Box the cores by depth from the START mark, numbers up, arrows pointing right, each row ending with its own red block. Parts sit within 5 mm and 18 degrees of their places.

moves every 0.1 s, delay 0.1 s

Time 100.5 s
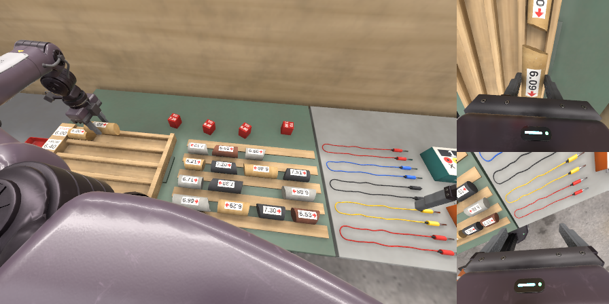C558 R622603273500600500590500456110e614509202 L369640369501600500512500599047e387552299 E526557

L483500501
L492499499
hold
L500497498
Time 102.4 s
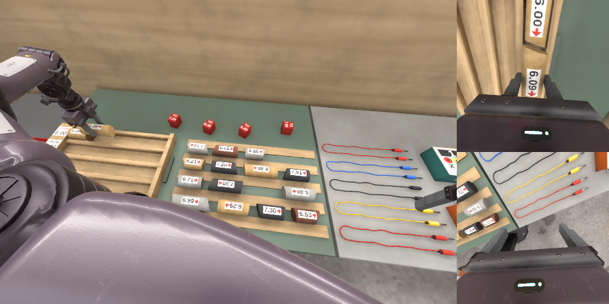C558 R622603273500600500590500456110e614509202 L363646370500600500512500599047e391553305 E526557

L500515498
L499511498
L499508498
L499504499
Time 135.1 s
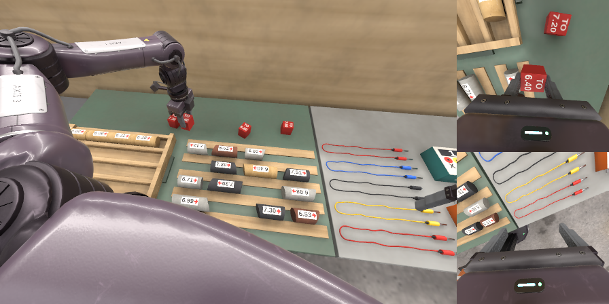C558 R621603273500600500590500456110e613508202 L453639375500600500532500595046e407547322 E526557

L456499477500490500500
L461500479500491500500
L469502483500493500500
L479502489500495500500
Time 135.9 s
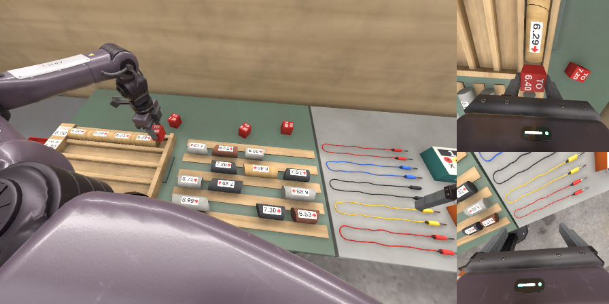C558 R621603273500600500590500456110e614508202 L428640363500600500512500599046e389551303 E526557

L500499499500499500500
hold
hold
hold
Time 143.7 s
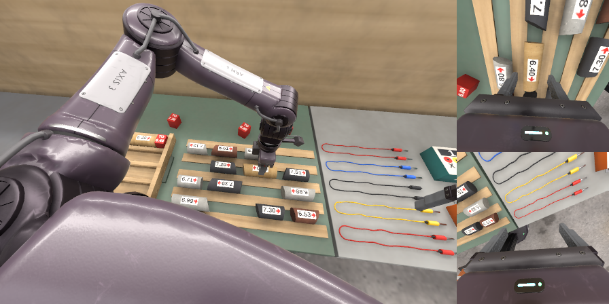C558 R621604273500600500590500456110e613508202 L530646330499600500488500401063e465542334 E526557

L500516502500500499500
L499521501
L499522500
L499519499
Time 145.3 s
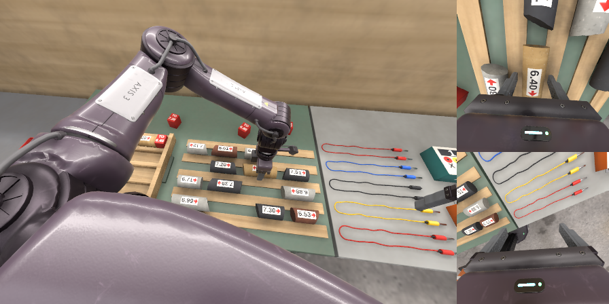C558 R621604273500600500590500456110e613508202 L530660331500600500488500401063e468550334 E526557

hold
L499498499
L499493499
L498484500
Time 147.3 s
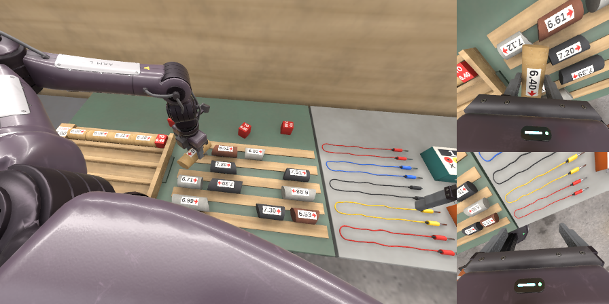C558 R621603273500600500590500456110e613508202 L466639339500600500581500442047e403543318 E526557

L446498506500475500500
L446498506500474501500
L446498507500474501500
L447498507500475500500
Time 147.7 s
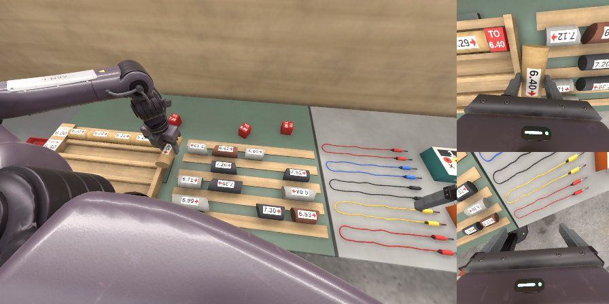C558 R621604273500600500590500456110e614508202 L442640342500600500597500478047e387551301 E526557

L446498506500475500500
L446498506500475501500e489502475
Re500498503 L446497506500475501500e492493480
L446497506500475501500e494491484
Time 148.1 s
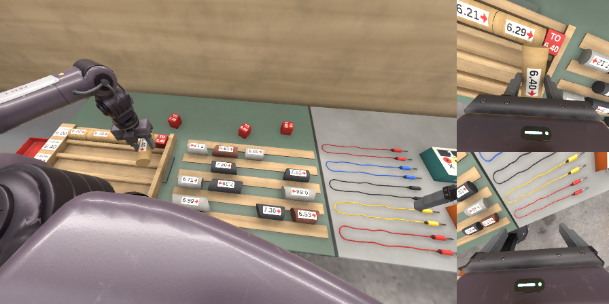C558 R621604273500600500590500456110e614509202 L418640345501600500599500516047e381556286 E526557

Re499499503 L447498506501474501500e496490488
Re498499502 L447498507501474500500e498487493
L446497506500475500500e500487497
L447496506500475501500e501489502
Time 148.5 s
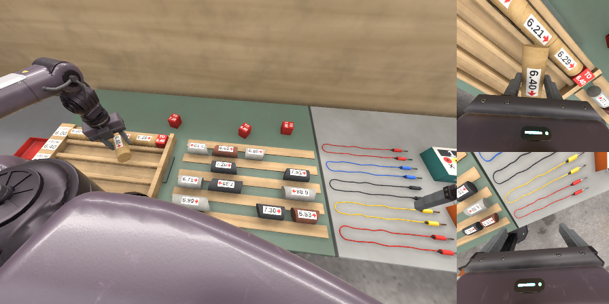C558 R622604273500600500590500456110e613508203 L393640348501600500584500554047e378551279 E526557

Re502502501 L447497506501475501500
L447498506501475501500
L446497506500475501500
L447497506500475500500
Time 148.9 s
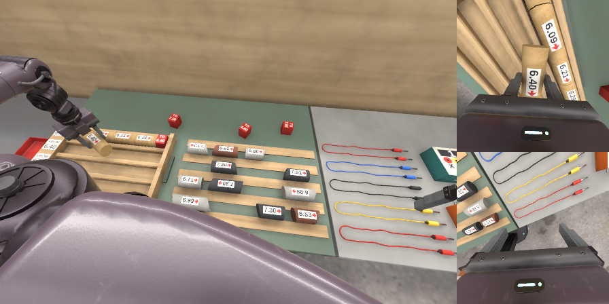C558 R622604273500600500590500456110e614508202 L369640351500600500558500582047e379548281 E526557

L450497506500476500500
L453498505500477501500
L460499504500481501500
L468500502500485501500
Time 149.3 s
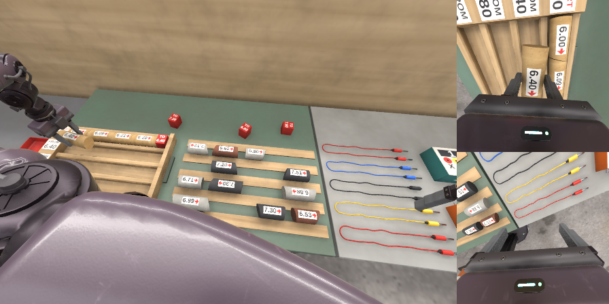C558 R622604273500600500590500456110e614508202 L348640354501600500525500597047e383551291 E526557

L479500501500489501500
L489499500500494501500
L496498499e509503512
Le503499503
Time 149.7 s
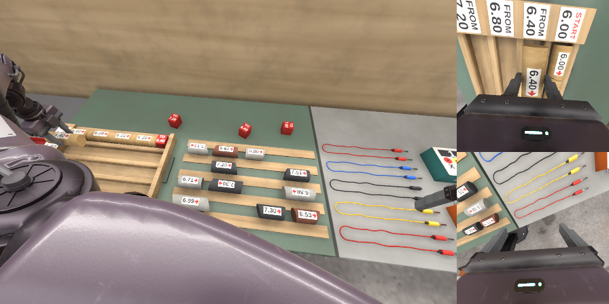C558 R622604273500600500590500456110e614508202 L339641355500600500511500599047e390556303 E526557

hold
hold
hold
hold
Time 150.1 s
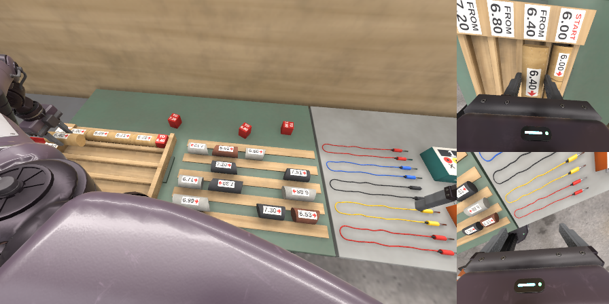C558 R622603273500600500590500456110e614508202 L339641355500600500511500599047e390555304 E526557

L503499496
L504501495
L503503496
L502506497
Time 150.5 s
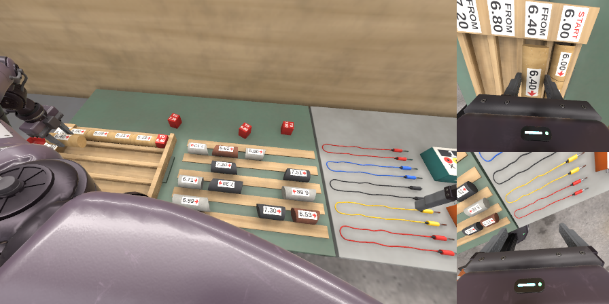C558 R622603273500600500590500456110e614508202 L340642354500600500511500599047e389554301 E526557

L502512499
L501517499
L501518498
L500515498
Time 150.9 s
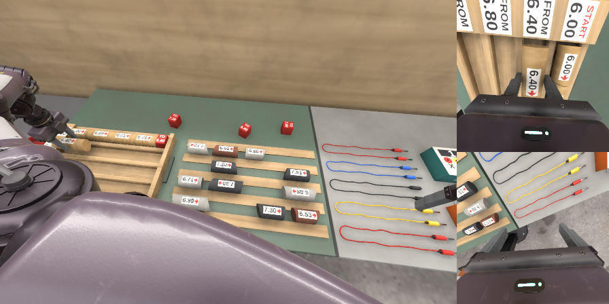C558 R622603273500600500590500456110e614508202 L340650354500600500511500599047e389556302 E526557

L500511498
L499507498
L499504498
L499502498
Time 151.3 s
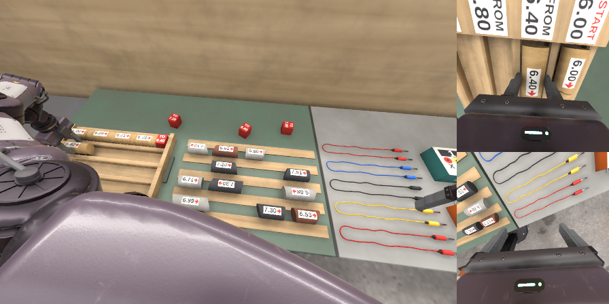C558 R622603273500600500590500456110e614508202 L339655355500600500512500599047e391559304 E526557

hold
L500498498
hold
hold
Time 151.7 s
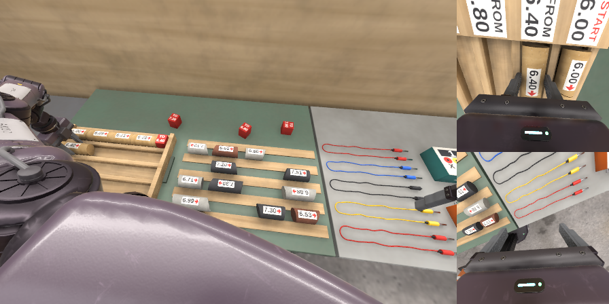C558 R622603273500600500590500456110e614508202 L339656355500600500512500599047e392561305 E526557

L501499498500499500516
hold
hold
hold
hold
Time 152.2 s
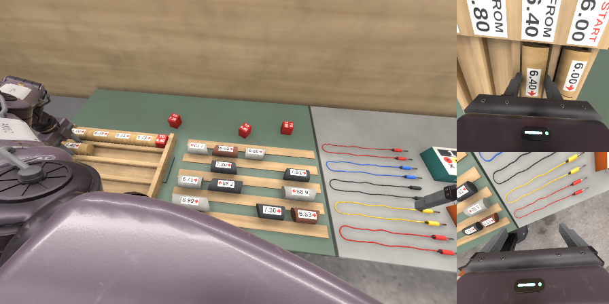C558 R622603273500600500590500456110e614508202 L339656355500600500511500599047e392561306 E526557

hold
L501498499
L501492499
L501484499
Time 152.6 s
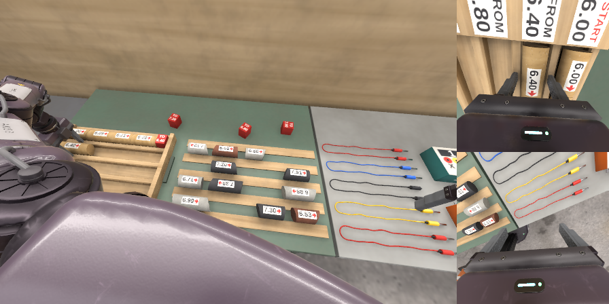C558 R622603273500600500590500456110e614508202 L339656355500600500511500599063e392561306 E526557

L502472498
L505465497
L514473496
L523486495
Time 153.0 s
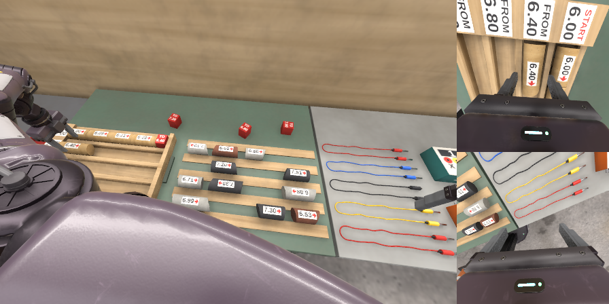C558 R622603273500600500590500456110e614508202 L339646355500600500511500599063e389556302 E526557

L534494494
L544498492
L550499492
L553499491
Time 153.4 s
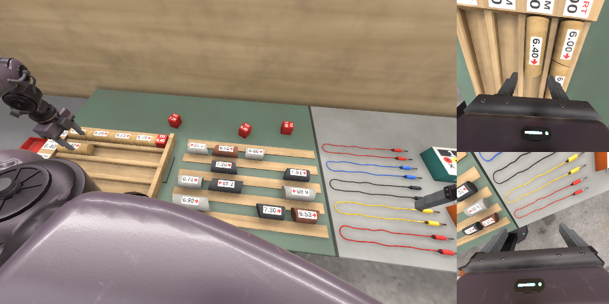C557 R622603273500600500590500456110e614508203 L353642353500600500511500599063e381551288 E526557

L554499490
L554499489
L554499489
L554499489
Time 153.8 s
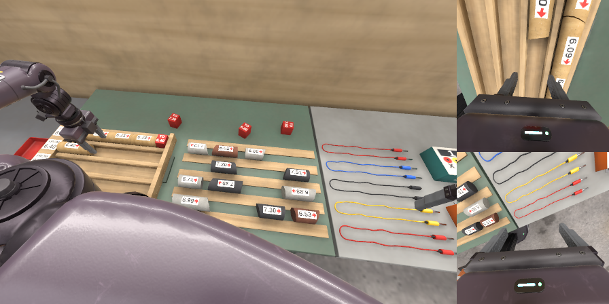C557 R622603273500600500590500456110e614508203 L376642349499600500511500599063e378549279 E526557

L553499488
L553499488
L553499488
L553500487
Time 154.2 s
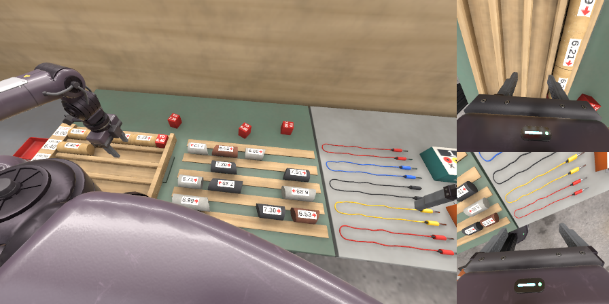C557 R621603273500600500590500456110e614508203 L400642345500600500511500599063e378549279 E526557

L552500486
L552499487
L552499486
L552499486
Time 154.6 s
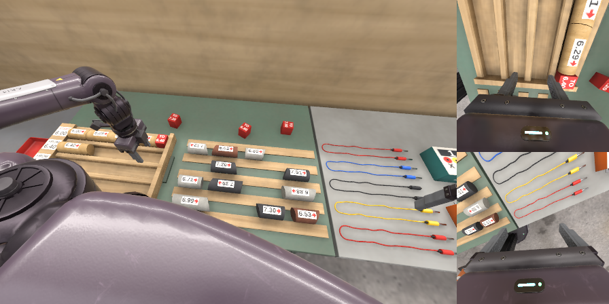C557 R621603273500600500590500456110e614508203 L423642339500600500511500599063e380550285 E526557

L552499485
L551499484
L551499484
L551500484e526506540
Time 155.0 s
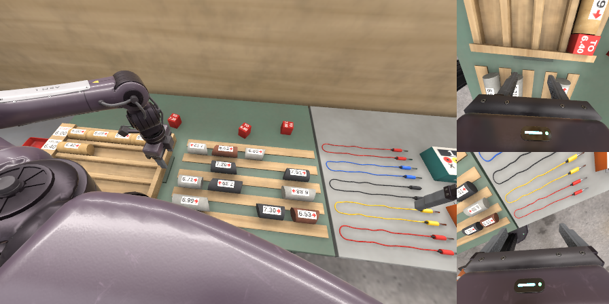C557 R621604273500600500590500456110e613508203 L446642333500600500511500599063e385552298 E526557

L551500484e532504541
L551499484e538504541
L551499482e543500540
L550499482e549493538
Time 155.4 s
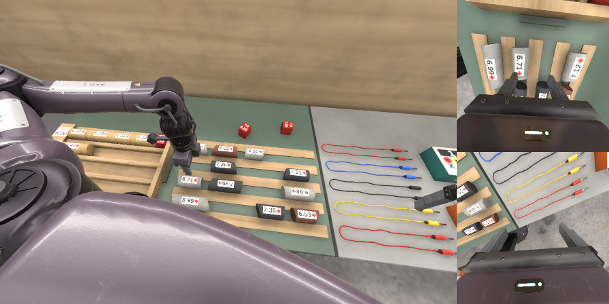C558 R621604273500600500590500456110e613508202 L469642326500600500511500599063e399555315 E526557

Re500499502 L550499481e556486535
Re500500503 L550499481e561480530
L550499481e564483523
L550499481e564487516
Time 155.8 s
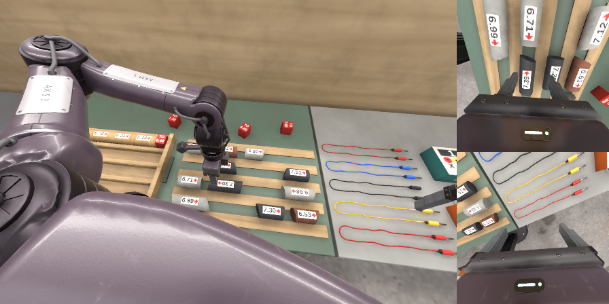C558 R621604273500600500590500456110e613508202 L491642319500600500511500599063e423549331 E526557

L549499480500501499500e563489509
L548500480e559493504
L548500479
L548499479
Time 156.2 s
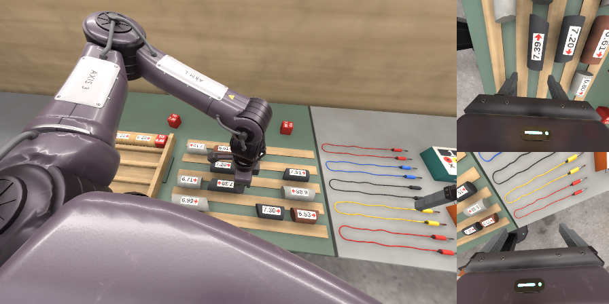C558 R621604273500600500590500456110e613508202 L513642311500600500511500599063e450544336 E526557

L548499479e554502490
L548500478e554493485
L548500478e553494480
L547502478e548501478
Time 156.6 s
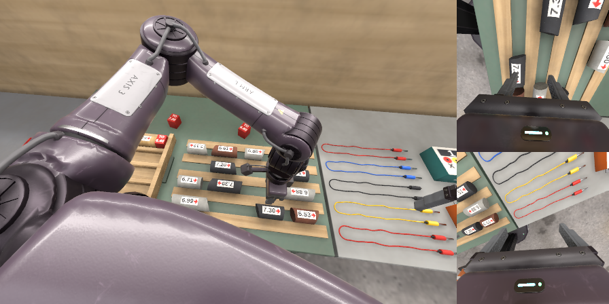C558 R621604273500600500590500456110e613508202 L535642301500600500511500599063e475544331 E526557

L546504478
L543506478
L536506482
L528506485
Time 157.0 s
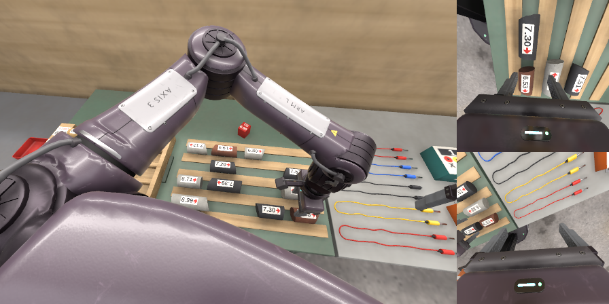C557 R621603273500600500590500456110e612508202 L556644292500600500511500599063e494546321 E526557

L517504491
L507502496
L501501499
hold
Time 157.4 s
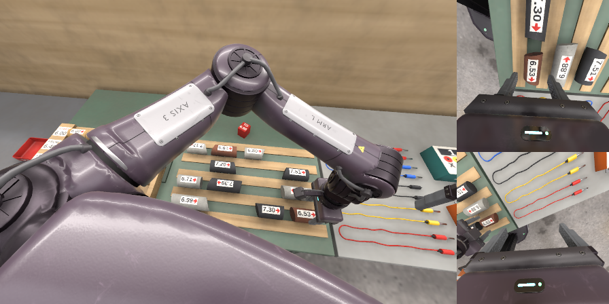C557 R621603273500600500590500456110e612508203 L565646288500600500511500599063e502548315 E526557

hold
hold
L498507498
L497515498
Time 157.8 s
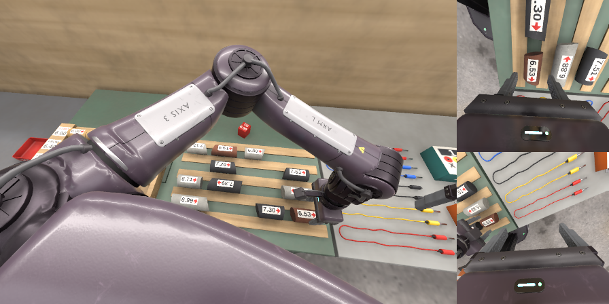C557 R621603273500600500590500456110e612508202 L565646288500600500511500599063e502549315 E526557

L497520499
L498522500
L499520500
L499515499e504507495
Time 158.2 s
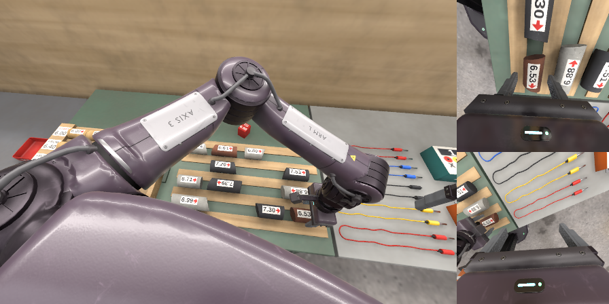C557 R621603273500600500590500456110e612508202 L565655287500600500511500599063e503554314 E526557

L499509499
L499504499
L498502500
hold
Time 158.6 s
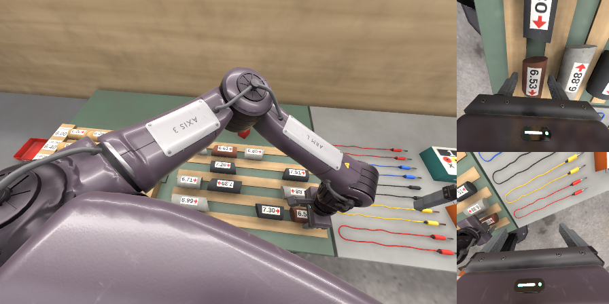C557 R621604273500600500590500456110e612508203 L565660287500600500512500599063e504557313 E526557

hold
hold
L499499499501500500467
hold
L498499500500500500500
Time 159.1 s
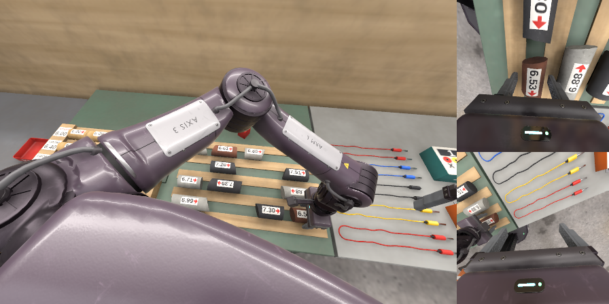C557 R621604273500600500590500456110e612508203 L565660287500600500511500599063e504557313 E526557

L498499500
hold
hold
hold
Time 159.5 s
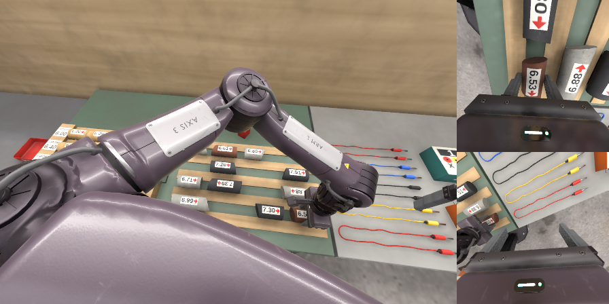C557 R621604273500600500590500456110e612508203 L565660287500600500511500599047e504557313 E526557

hold
L499496499
L499490499
L499476500
L498460501
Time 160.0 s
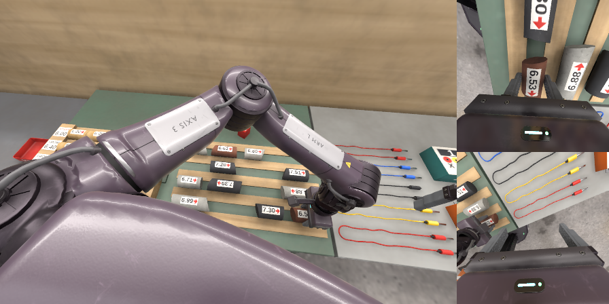C557 R621604273500600500590500456110e612508202 L564658287500600500512500599047e504556313 E526557

L494455502
L487461504e489477509
L478475509e484477512
L467488515e475479517
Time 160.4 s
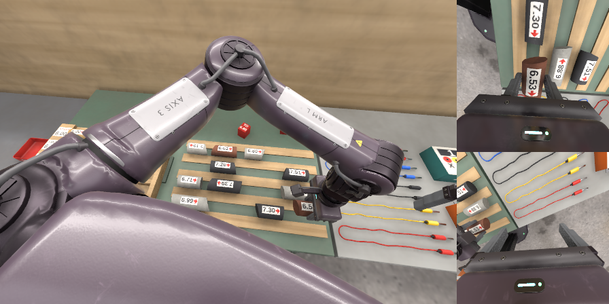C557 R621604273500600500590500456110e612508203 L561641289500600500512500599047e499546317 E526557

L458496519e469486520
L452499521e461492523
L450499521e457494522
L450498520e456494518
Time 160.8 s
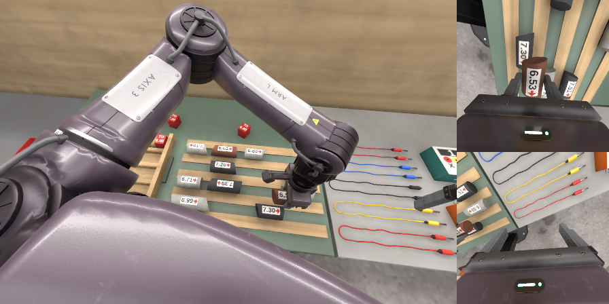C558 R621604273500600500590500456110e612508202 L543640297500600500511500599047e485539326 E526557

L450498521e454496515
L450499520e452496512
L450498520
L450498519
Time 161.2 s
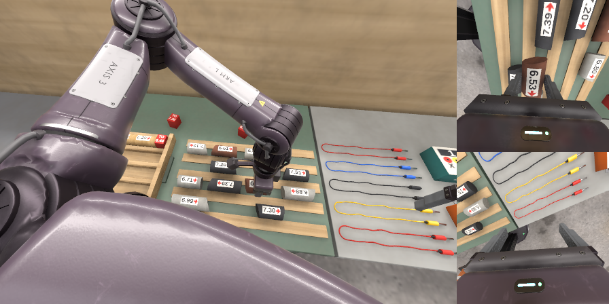C558 R621604273500600500590500456110e613508202 L521640307500600500512500599047e464537333 E526557

L449499519
L449498519
L449498519
L449499518
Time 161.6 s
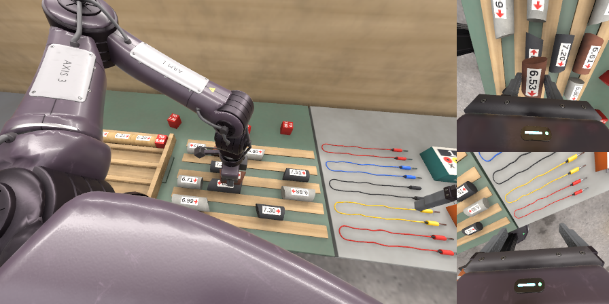C558 R621604273500600500590500456110e613508202 L499639315500600500512500599047e439537334 E526557

L449499518
L449498517
L448498517
L449498516
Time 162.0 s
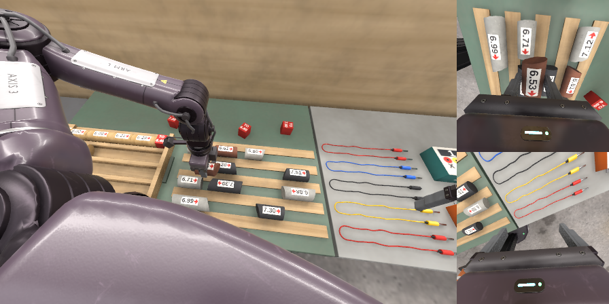C558 R621604273500600500590500456110e613508202 L477639323501600500512500599047e412540324 E526557

L449499515
L449499515
L449498516
L449498515
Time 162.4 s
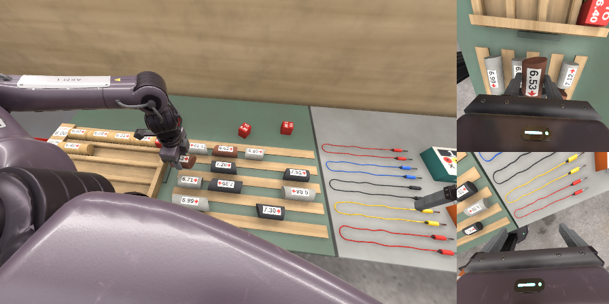C558 R621604273500600500590500456110e613508202 L455640330501600500512500599047e391548306 E526557

L449498514
L448498514e484508468
L448498514e489498474
Re499499503 L448499513e492492479
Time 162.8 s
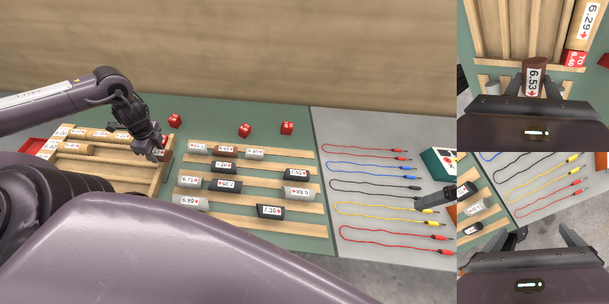C558 R621604273500600500590500456110e614508202 L432640337501600500511500599047e381556288 E526557

L449498513e493490484
Re499499502 L449497512e496489488
Re500499501 L449497512e498487492
L449498511e500486496
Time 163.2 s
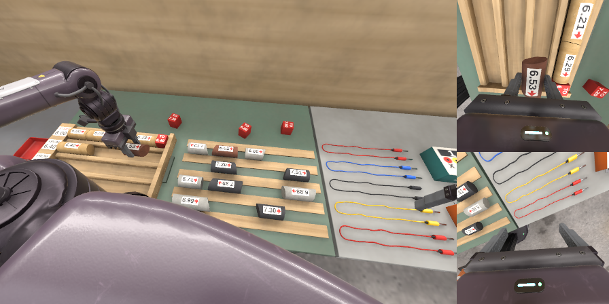C558 R621603273500600500590500456110e613508203 L409640343501600500512500599047e378551279 E526557

L448498511e501488500
L448498511
L449498509
L451497509
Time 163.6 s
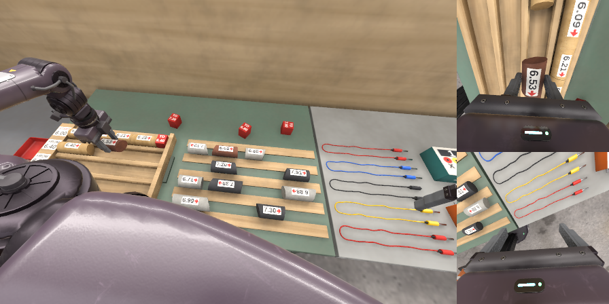C558 R621604273500600500590500456110e614508203 L385640348501600500512500599047e378546278 E526557

L456498507
L465500505
L476501503
L488500501
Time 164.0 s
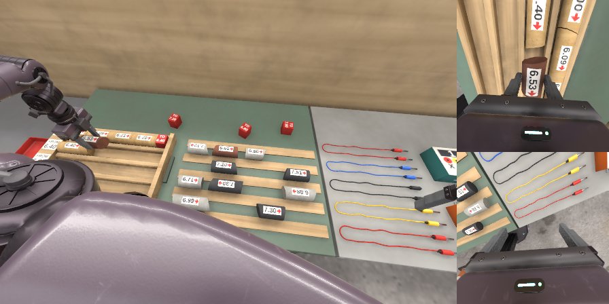C558 R622603273500600500590500456110e614508202 L367641351501600500512500599047e380546282 E526557

L496499499
hold
hold
L500498499
hold
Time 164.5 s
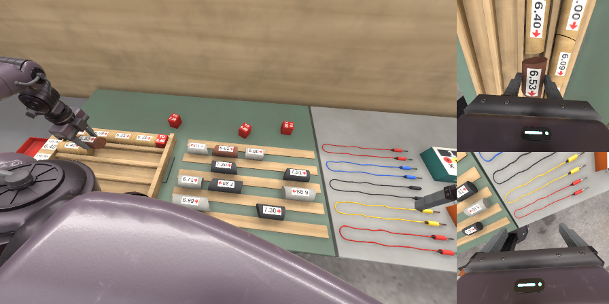C558 R622604273500600500590500456110e614508202 L365641352500600500512500599047e380547283 E526557

hold
hold
hold
L503496498
hold
